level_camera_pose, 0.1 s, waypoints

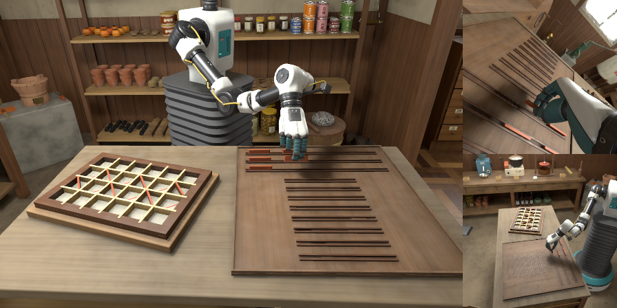R 177 467 798, 1 100 0, 0 0 -100, 0, tips 15 39 125, 22 55 125, 5 54 124, -9 38 59, -21 38 55. Base. Camera 531, -1 50 87, 100 3 0
R544617450501600500500500400000t500500500i500500500m500500500r500500500l500500500 B500500500

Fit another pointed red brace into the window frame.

R528614441504600503527502404000t500514495i499494498m500495498l501500500
